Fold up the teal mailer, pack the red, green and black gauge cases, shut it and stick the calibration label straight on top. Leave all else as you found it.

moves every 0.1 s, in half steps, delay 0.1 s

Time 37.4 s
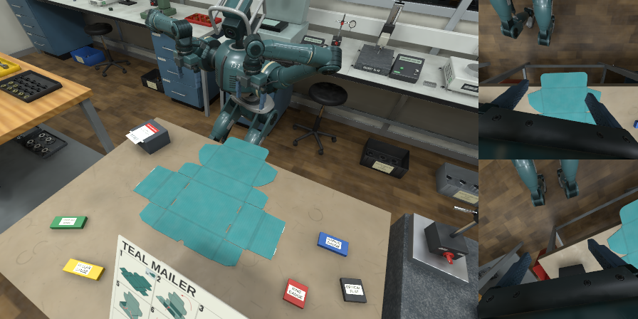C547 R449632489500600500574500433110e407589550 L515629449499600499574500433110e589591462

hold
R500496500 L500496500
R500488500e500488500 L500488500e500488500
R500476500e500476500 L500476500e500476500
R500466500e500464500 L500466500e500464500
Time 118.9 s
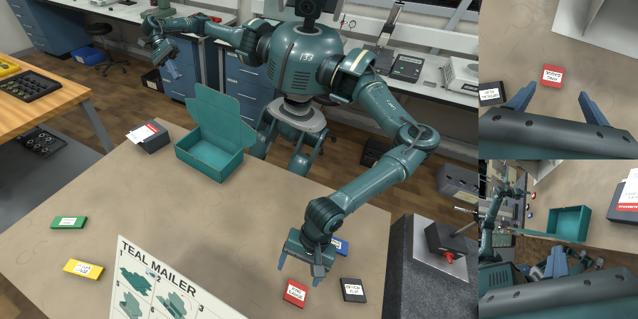C547 R444611459547563439424564508000e459593555 L546660293486594470409500541083e612593352

hold
hold
hold
L500500500
L499506499
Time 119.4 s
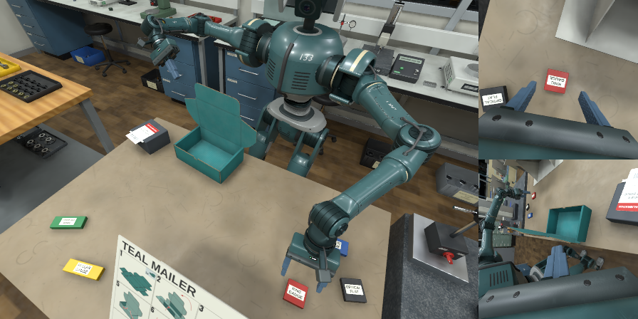C547 R444611459547563439423564508000e459593555 L547660291486594469409500541083e613594352

L496536487
L493570473
L491578472
L490564479
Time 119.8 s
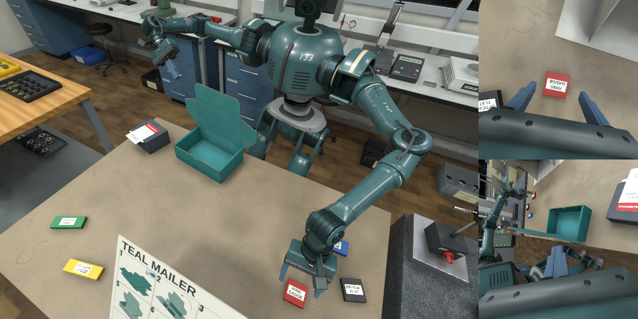C547 R444611459547563439423564508000e459593555 L546668288486594469409500541083e609598352

L494536489
hold
hold
L500498500500500500460
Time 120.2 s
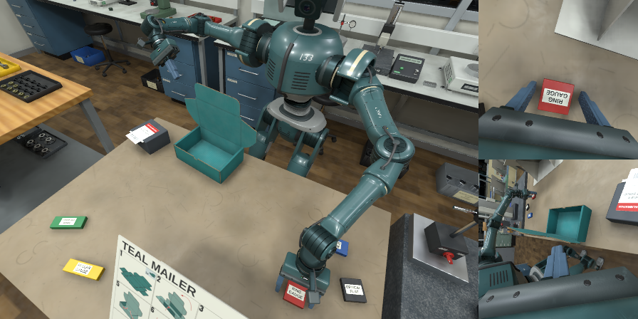C547 R444611459547563439423564508000e459593555 L545677285486594469409500541083e603603352

L500500500500500500460
L500500500500500500460
L500500500500500500460
L500500500500500500460
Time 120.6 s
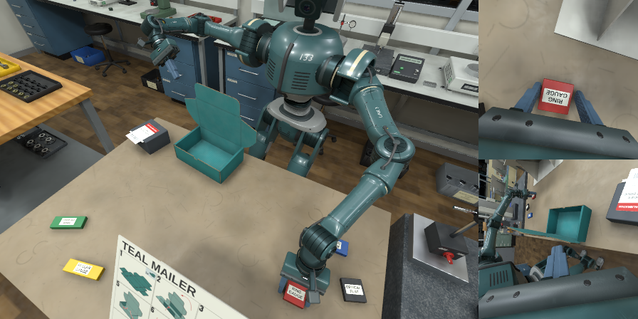C547 R444611459547563439424564508000e459593555 L545677285486594469409500541061e603603352

L500500500500500500490
L500500500500500500490
L500500500500500500490
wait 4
L500464500
L496432507
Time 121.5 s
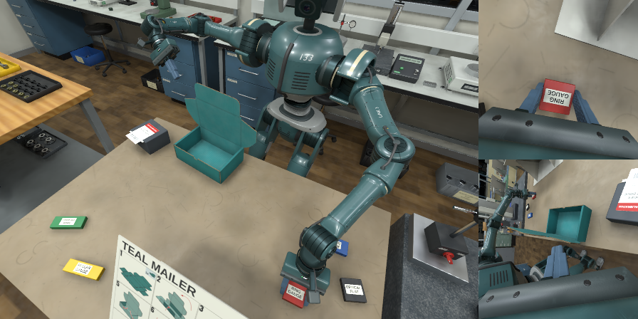C547 R444611459547563439424564508000e459593555 L545677285486594469409500541056e603603352

L485430538506502497500
L473450577511504494500
L463466598513506493500
L459472608514506494500
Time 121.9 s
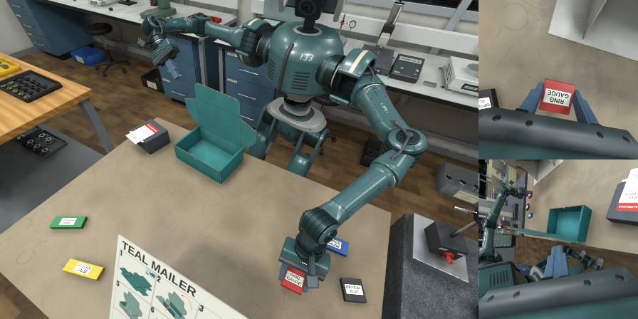C547 R444611459547563439424564508000e459593555 L542664293487595472409500542056e607596351

L456474611514506494500e493476499
L455476612511506494500
L450480614511504494500
L452482612511504494500
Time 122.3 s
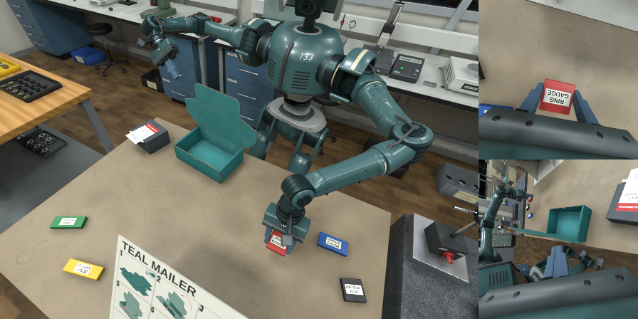C547 R444611459547563439423564508000e459593555 L532658317490598481411500546056e607591351

L449480612511504494500
L452482609511504494500
L450484611511506494500
L449484609511504494500e442488508
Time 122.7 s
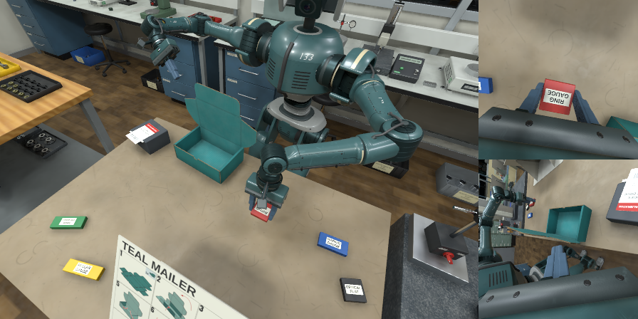C547 R444611459547563439424564508000e459593555 L522655341494599489413500549056e598589352

L446484609510504496500e432484512
L447486608508504494500e428492516
L449488609508504494500e424498521
L447486608507504496500
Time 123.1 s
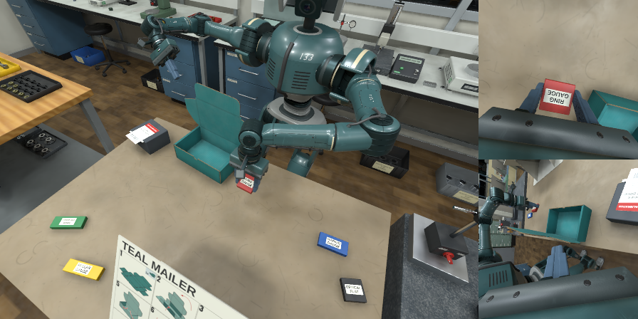C547 R444611459547564439423564508000e459593555 L511652364498600497415500552056e584587354

L447488608508504497500
L449490607510504496500
L446488607507504496500
L445488608507504496500
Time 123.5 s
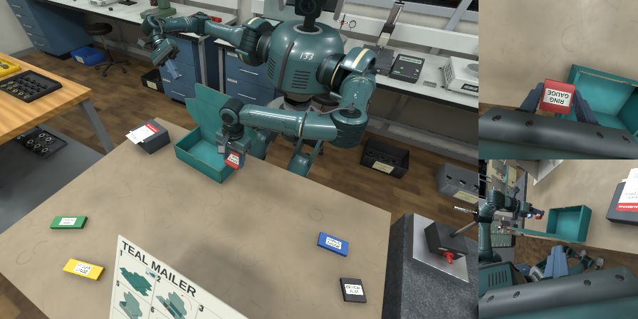C547 R444611459547563439424564508000e459592555 L499649387502600503416500555056e568587360

L446488609507502496500
L452490598507502496500
L470494563
L489498520
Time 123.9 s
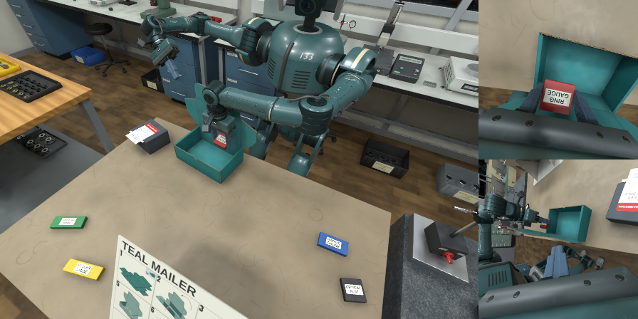C547 R444611459547564439423564508000e459592555 L488647410506599508417501556056e551588373

hold
hold
L500498500
hold
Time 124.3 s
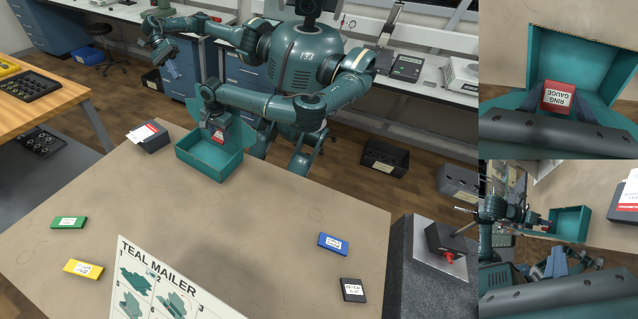C547 R444611459547563439423564508000e459592555 L487647413506599509418500557056e549588374

hold
hold
L500498500
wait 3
L501532501500500500508
L501564501
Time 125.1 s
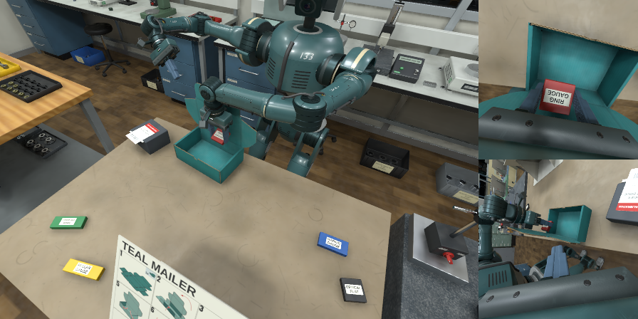C547 R444611459547563439424564508000e459592555 L487647413506599508418500557056e549588374

L500580500
L500576500
L501572501
L501568501
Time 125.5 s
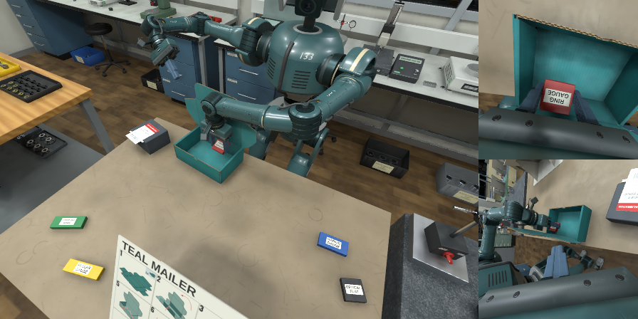C547 R444611459547563439424564508000e459592555 L487662413506599509417500556056e549596375

L500552500501502501500
L501538501
L503524506
L506518511500500500513
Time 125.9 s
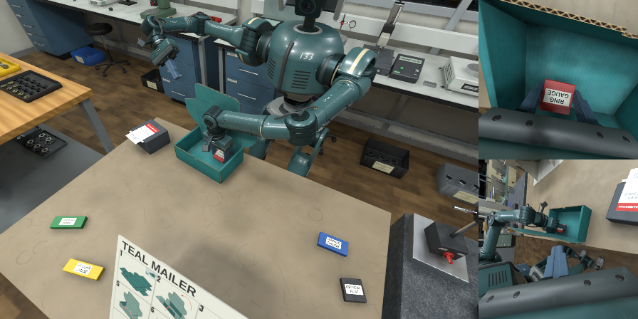C547 R444611459547563439424564508000e459592555 L487674413506599509418500557056e549602376

L506514508500500500500
hold
hold
hold
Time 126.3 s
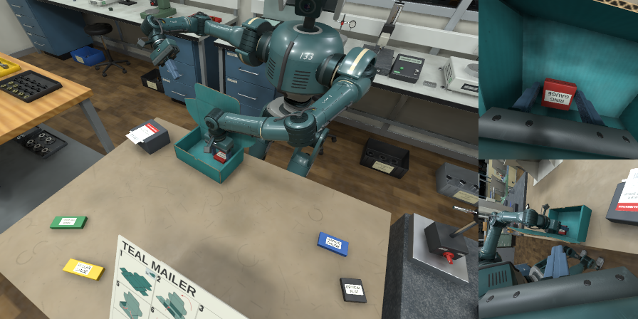C547 R444611459547563439424564508000e459592555 L488677414506599509418500557069e549604376

hold
L500456500
L500412500
L501396496
L508406489499498499500
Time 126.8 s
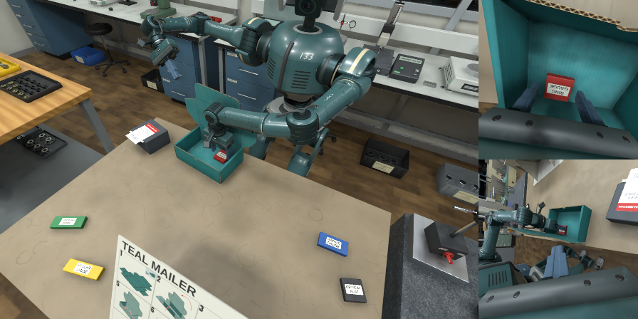C547 R444611459547563439424564508000e459592555 L488667414505599509418500557069e549599375

L531438460499494499500
L556470429500490500503
L571492407500488500500
L575498403499488501500
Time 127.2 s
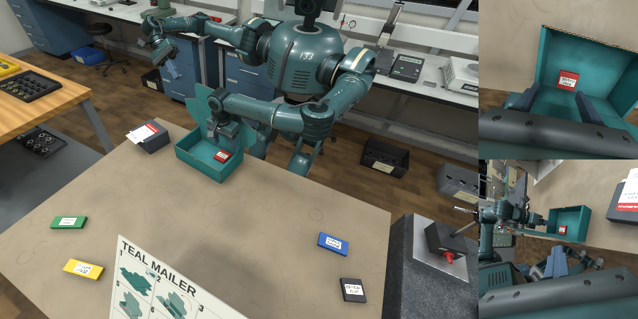C547 R444611459547563438424564508000e459592555 L494653406505600508416500554072e557591367

L577500402497488500500
L575502403499488499500e596486459
L577502402499488499500e597492466
L575502403497488500503e599498473
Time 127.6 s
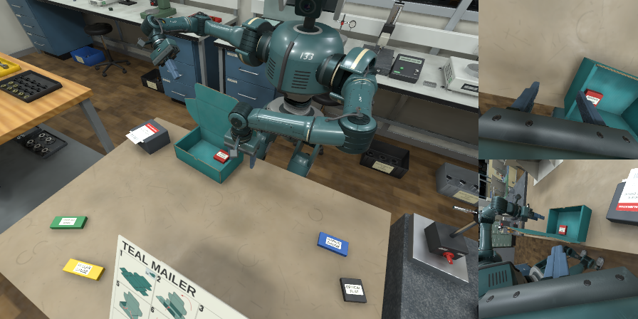C547 R444611459547563438424564508000e459593555 L510653385503600507411500546072e578589356

L577502402497488500500e597500481
L575504403497488500500e589498489
L575506403499488499500
L577504402499488499503
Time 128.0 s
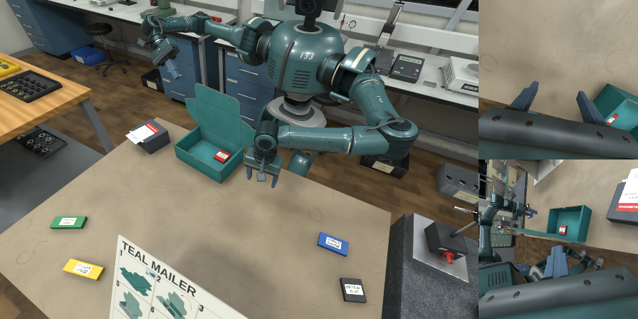C547 R444611459547563439423564508000e459592555 L527653364502600506407500538075e599588352

L575504403497488500500
L575506403497488500500
L574508404497488500500
L577508402497488500500
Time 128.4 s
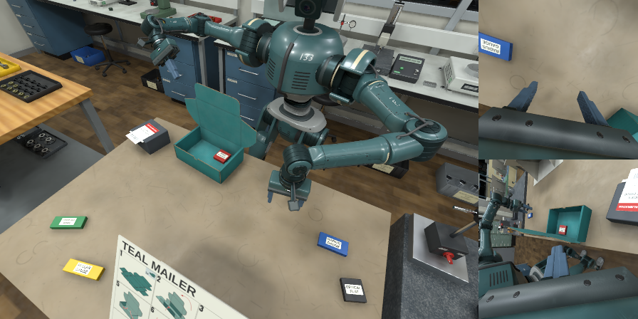C547 R444611459547563438423564508000e459593555 L543654343501600505404500529078e615590352

L577508402497488500500
L575508403497488500504e531498508
L575508403497488500500
L575508403497488500500
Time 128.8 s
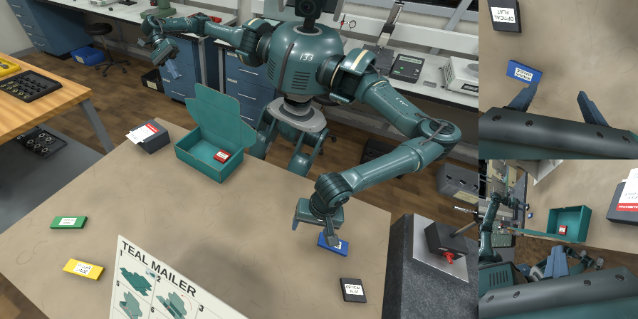C547 R444611459547563439424564508000e459593555 L560656322500600503402500520080e625591354

L575512403497488500500
L575512403497488500500
L573510406497488500500
L566510413496488499500
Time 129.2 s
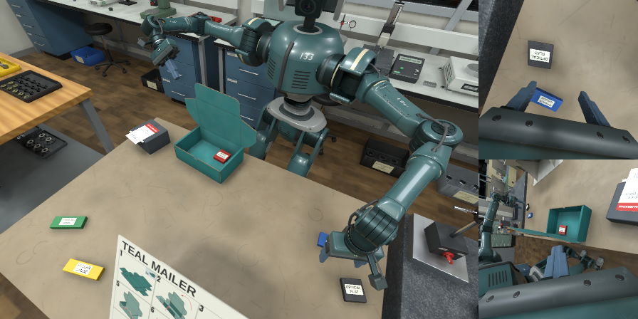C547 R444611459547563439423564508000e459593555 L577658300500600502401499511082e626592354

L540506444496492499503
L514502477
hold
L499500499
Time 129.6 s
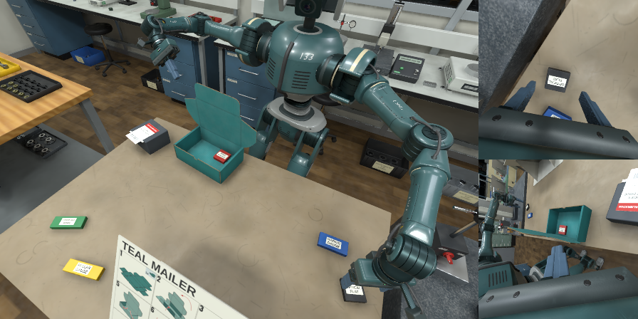C547 R444611459547563439423564508000e459593555 L586660288500600500400500505085e621594353

hold
hold
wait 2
L503540497501502501500
L504578493
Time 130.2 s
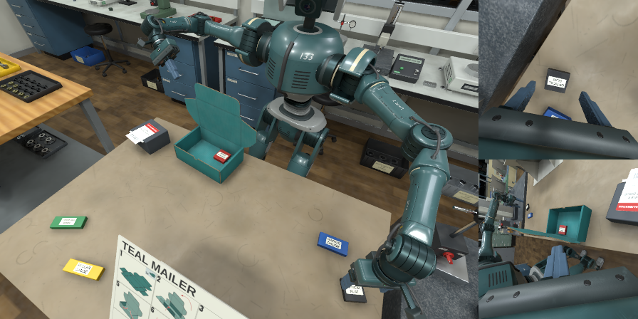C547 R444611459547563439424564508000e459593555 L586660288500600500400500505085e621594353

L503586494
L501568499
L499538501
hold
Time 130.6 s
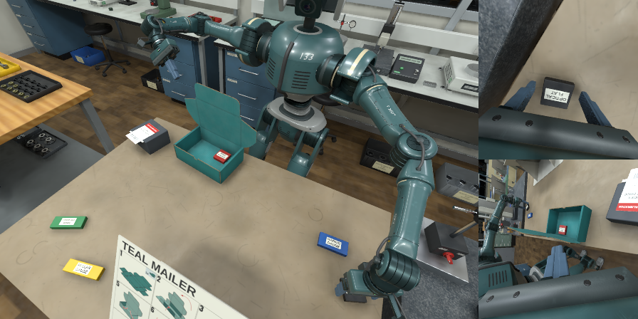C547 R444611459547563439423564508000e459593555 L587676287500600500400500506085e616602353

L499500499
L500500500500500500460
L500500500500500500460
L500500500500500500460
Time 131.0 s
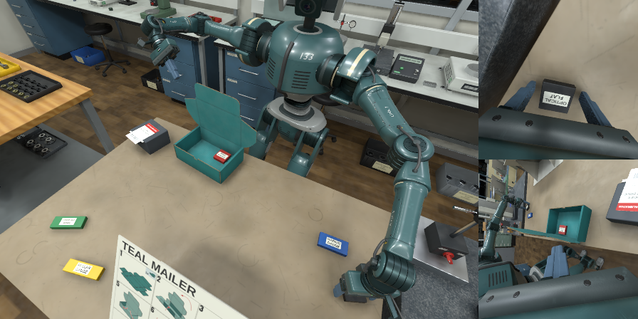C547 R444611459547563439423564508000e459593555 L587677287500600500400500506082e615602353

L500500500500500500460
L500500500500500500460
L500500500500500500490
L500500500500500500490
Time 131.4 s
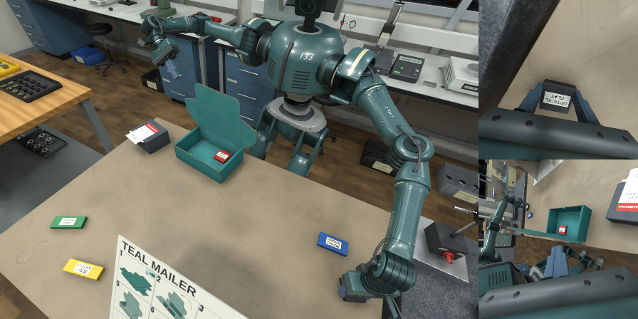C547 R444611459547563439424564508000e459593555 L587677287500600500400500506058e615602353

L500500500500500500490
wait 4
L499464501
L493432507
L468436533500504500500
L441462563500510500500e531466502
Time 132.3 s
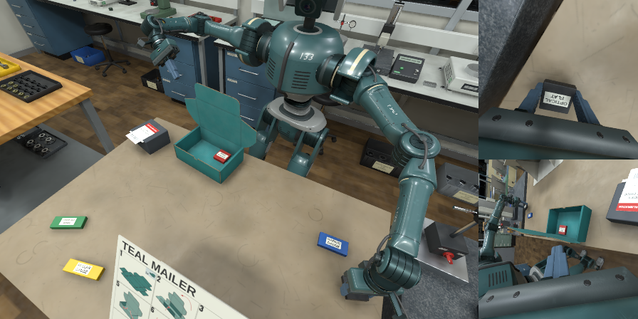C547 R444611459547563439424564508000e459593555 L586670287500600500400500506057e618599353

L423476581500512500500e523472503
L416482589500512500500
L415484590500512500500
L413484591500512500500
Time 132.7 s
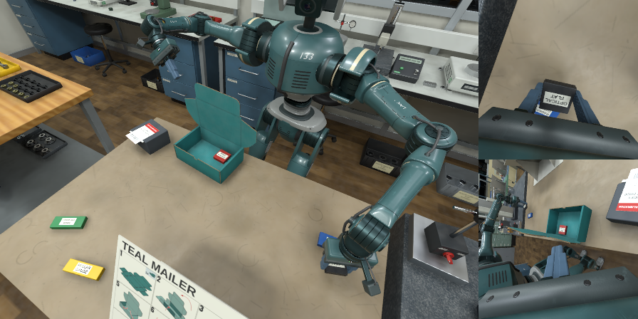C547 R444611459547563439424564508000e459592555 L571664303500600499401500514057e624593354

L413484589501512501500
L413484589503512500500
L413484589501512499500
Re500502500 L413486589500512500500e446490492
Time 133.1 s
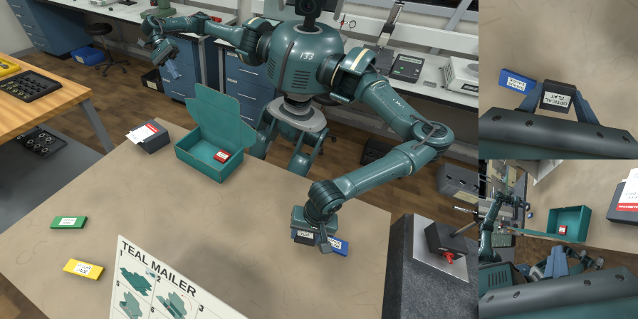C547 R444611459547563439424564508000e459592555 L552660323500600500403500523057e619592353

L415486590501512501500e442490494
L415486590501512501500e435494495
L413484589500512500500e425492499
L413486589500514500500e418490504
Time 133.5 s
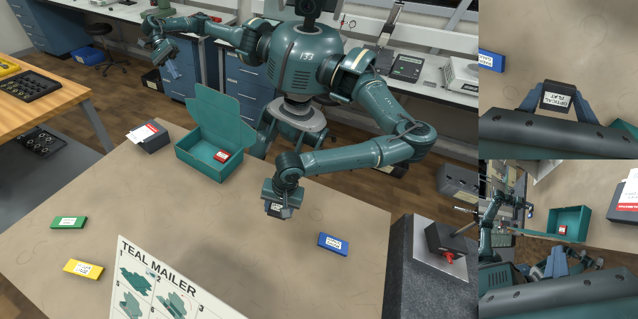C547 R444611459547563439424564508000e459592555 L534657342500600500405500532057e606590351

L415486587500514500500
L415484587501512501500
L415486590501512501500
L415488590500512500500
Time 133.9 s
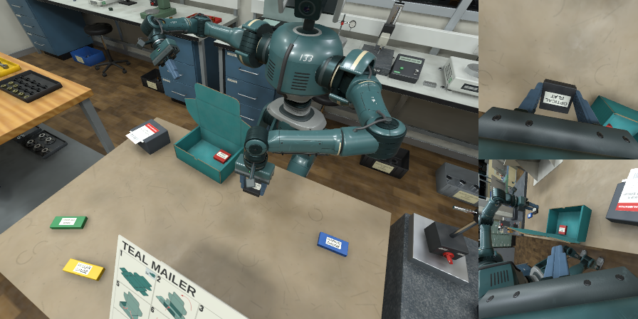C547 R444611459547563439424564508000e459594554 L515654361500600500409500541057e588589353

L415486590499512501500
L412486590500512503500
L413488589501512501500
L416490589500512500500
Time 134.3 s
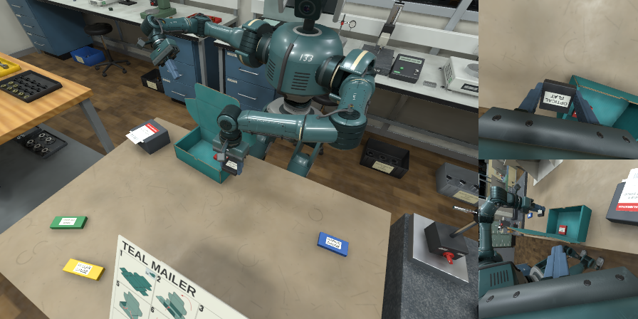C547 R444611459547564439423564508000e459594554 L496651381500600500413500549057e567588361

L423496581499512501500
L434510570499510501500
L459546541501506501500
L485578516
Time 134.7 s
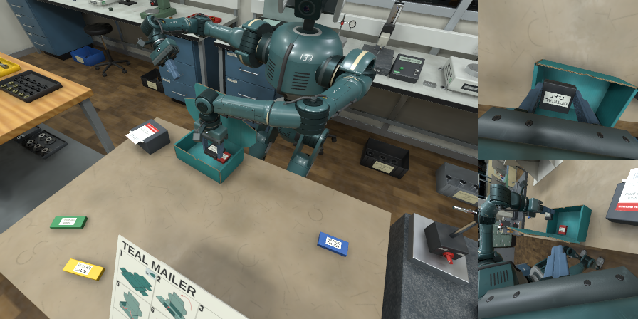C547 R444611459547564439423564508000e459594555 L480651398501600500417501556057e550589374

L499596501
L501592499
L501576499
L500552500499500501513
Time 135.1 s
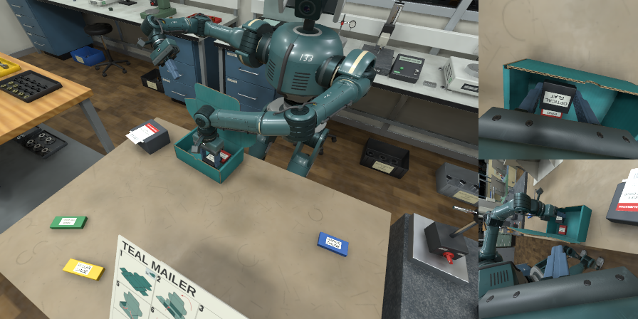C547 R444611459547564439423564508000e459594554 L478669400500600501418500557057e547600377

L500526500
hold
hold
hold
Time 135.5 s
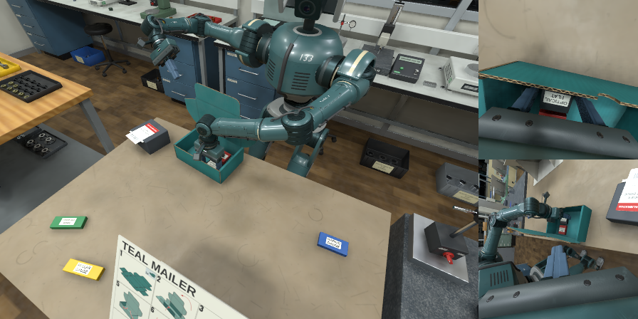C547 R444611459547563439423564508000e459594555 L478677400500600500417500556070e547603378

hold
L500462500
L500422500
L499404499
L499410496
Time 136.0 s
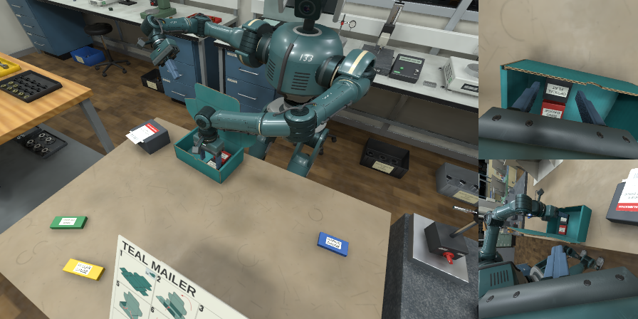C547 R444611459547563439424564508000e459594555 L478666400499600500418500557070e547599377

L484416482
L470422465
L456426451
L454434447
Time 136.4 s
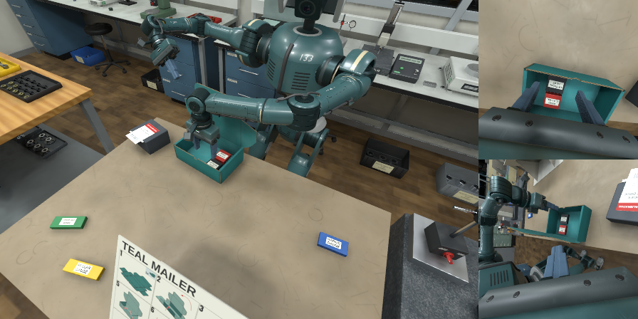C547 R444611459547563439424564508000e459594555 L474648395499600500418500557070e547590377

L468460464
L489488489
L499498499499500499500
hold
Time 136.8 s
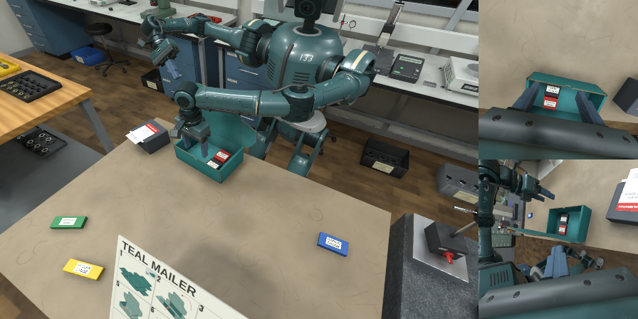C547 R444611459547563439423564508000e459594555 L468641389500600500418500557070e543586382

L500500500500500500500
L500502500
B499499504
B498496511
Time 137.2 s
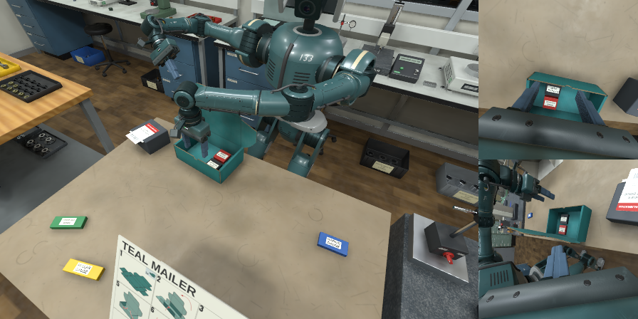C547 R444611459547563439423564508000e459594555 L468641389500600500418500557070e542586382

B496491520
B494487528
B493484535
B492482542
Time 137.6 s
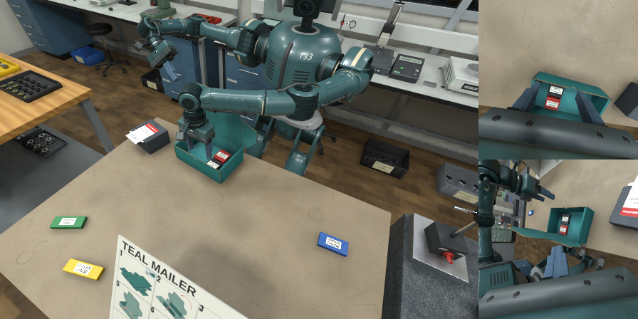C547 R444611455551563442423564503000e453594552 L472641386500600500414500551070e546586384

B491479550
B490476557
B489473562
B488470567
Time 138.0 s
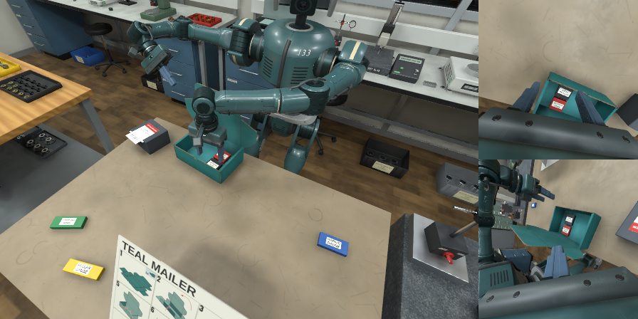C547 R444611445559563450424564491000e439594543 L483641382500600500407500537070e555586390

B487468571
B486467575
B486465580
B486464582
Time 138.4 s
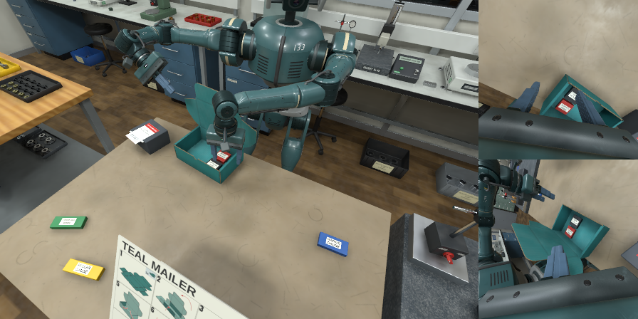C547 R446611431569563465428564474000e421594527 L498641378500600500401500516070e566586402

B486463584
B486464583
B485463584
B485463584
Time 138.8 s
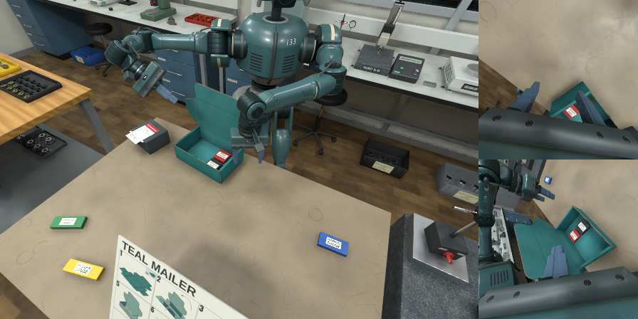C547 R452611417575563483436564457000e404594503 L516641378500600500400500491070e576586418

B486464582
B487466579
B487467575
B487469571
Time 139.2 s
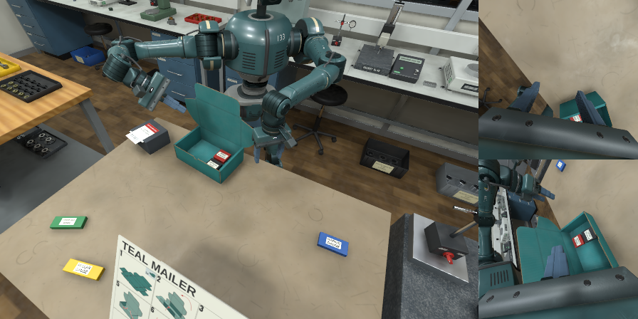C547 R462611404577563502449564443000e394594476 L533641382500600500405500467070e582586436

B488471567
B489473562
B490475556
B490478550
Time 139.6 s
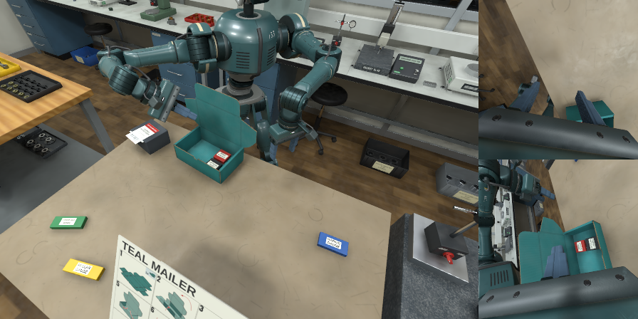C547 R472611396575563517461564434000e391594452 L545641388500600500414500449070e583586451

B492482542
B493485535
B495489528
B496492520
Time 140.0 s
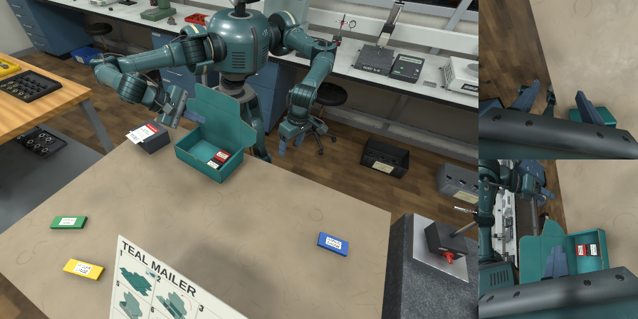C547 R478611393573563526469564430000e392594437 L552641394500600500421500439070e582586461

B498495511
hold
hold
hold
